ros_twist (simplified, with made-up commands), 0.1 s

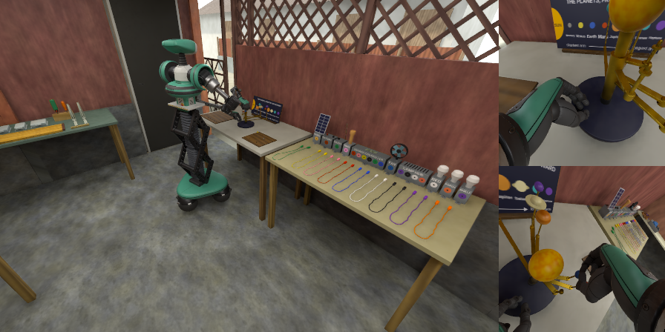R 420 -306 978, 0 1 -100, 29 -96 -1, 0, tips 17 40 105, 19 50 107, 6 45 63, -10 43 56, -22 42 51. L 454 -199 840, 14 -52 -84, -97 -26 0, 6, tips 15 -36 124, 24 -57 125, 6 -58 125, -10 -41 66, -22 -39 60. Base. Camera -1255 -1616 1659, 68 51 -53, 60 -80 -1

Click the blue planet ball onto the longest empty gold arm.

right_twist: {linear: {x: -0.002, y: -0.004, z: 0.056}, angular: {x: 0.00, y: 0.00, z: 0.00}}
right_gripper: {position: 0.000}
right_thumb: {thumb_x: -0.007, thumb_y: -0.042, thumb_z: 0.014}
right_index: {index_x: -0.010, index_y: 0.050, index_z: 0.015}
right_middle: {middle_x: 0.000, middle_y: -0.015, middle_z: 0.030}
right_ring: {ring_x: 0.001, ring_y: -0.015, ring_z: 0.044}
right_little: {little_x: 0.005, little_y: -0.010, little_z: 0.031}
left_twist: {linear: {x: 0.000, y: 0.000, z: 0.000}, angular: {x: 0.00, y: 0.00, z: 0.00}}
left_gripper: {position: 0.011}
left_thumb: {thumb_x: 0.000, thumb_y: 0.000, thumb_z: 0.000}
left_index: {index_x: 0.000, index_y: 0.000, index_z: 0.000}
left_middle: {middle_x: 0.000, middle_y: 0.000, middle_z: 0.000}
left_ring: {ring_x: 0.000, ring_y: 0.000, ring_z: 0.000}
left_little: {little_x: 0.000, little_y: 0.000, little_z: 0.000}
cmd_vel: {linear: {x: 0.000, y: 0.000}, angular: {z: 0.00}}
